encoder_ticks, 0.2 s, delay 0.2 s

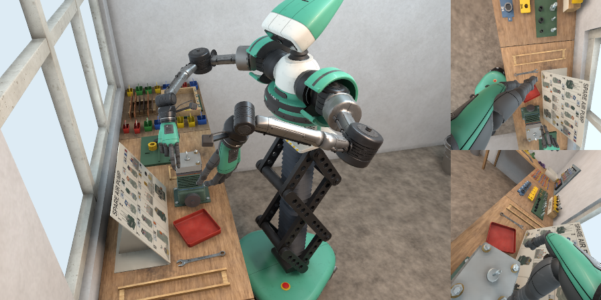R joints 84 44 -91 94 102 -51 -29, 491 -64 228, 0 1 -100, 29 96 1, 96, tips 16 -10 123, 23 100 126, 6 104 125, -9 40 66, -21 39 60. L joints 95 71 -71 90 -69 91 -49, 501 302 450, 32 -85 -41, 8 -41 91, 10, tips 69 -88 87, 29 -109 120, 5 -116 127, -18 -110 121, -41 -93 104. Torso joints 381. Base. Camera 769 1110 1057, -32 -77 -56, -91 40 -4
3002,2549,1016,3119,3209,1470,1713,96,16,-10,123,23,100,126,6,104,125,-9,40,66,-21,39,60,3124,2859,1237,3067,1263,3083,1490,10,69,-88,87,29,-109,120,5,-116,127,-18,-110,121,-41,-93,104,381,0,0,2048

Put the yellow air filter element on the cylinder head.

3011,2606,1056,3055,3276,1463,1666,61,15,12,125,24,86,125,6,82,125,-10,40,66,-21,39,60,3124,2859,1236,3067,1263,3082,1490,10,68,-87,87,29,-110,120,5,-117,127,-18,-110,121,-41,-93,105,381,0,0,2048
